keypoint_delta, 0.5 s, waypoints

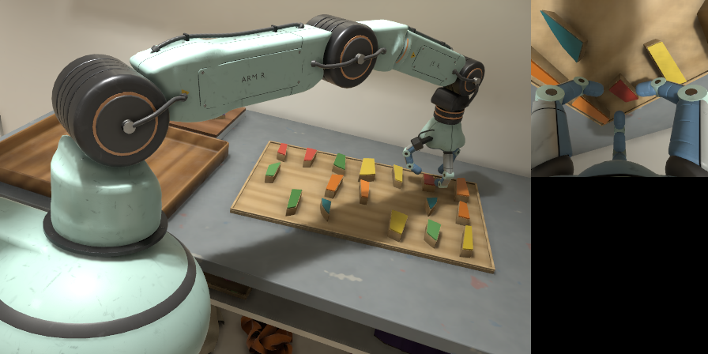R 442 559 997, 7 100 4, -11 -3 99, 50, tips 0 -33 134, 29 17 133, -28 16 134. Base. Camera 600, 5 51 86, 100 -10 0

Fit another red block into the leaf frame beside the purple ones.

R501514502499500508502500490t500505499i495497499m504498499 B500500500
